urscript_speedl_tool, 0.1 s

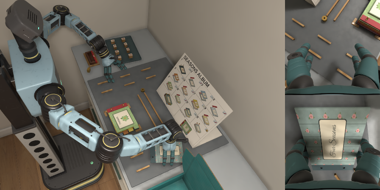R 167 1111 502, 0 100 0, 3 0 -100, 112, tips 19 -72 128, 19 73 127, -19 72 127, -19 -72 127. L -112 1032 950, 48 83 -29, -53 2 -85, 109, tips 19 63 131, 19 -63 131, -19 -62 131, -19 63 131. Base. Camera 1132, 3 79 61, 100 -4 0

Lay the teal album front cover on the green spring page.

speedl(in_tool([0.000, 0.001, -0.032, 0.00, 0.00, 0.00]), a=5) # right
rq_move(0) # right
set_thumb([0.000, 0.000, 0.000]) # right
set_index([0.000, 0.000, 0.000]) # right
set_middle([0.000, 0.000, 0.000]) # right
set_ring([0.000, 0.000, 0.000]) # right
speedl(in_tool([0.000, 0.000, 0.000, 0.00, 0.00, 0.00]), a=5) # left
rq_move(7) # left
set_thumb([0.000, 0.000, 0.000]) # left
set_index([0.000, 0.000, 0.000]) # left
set_middle([0.000, 0.000, 0.000]) # left
set_ring([0.000, 0.000, 0.000]) # left
set_base([0.000, 0.000, 0.00])
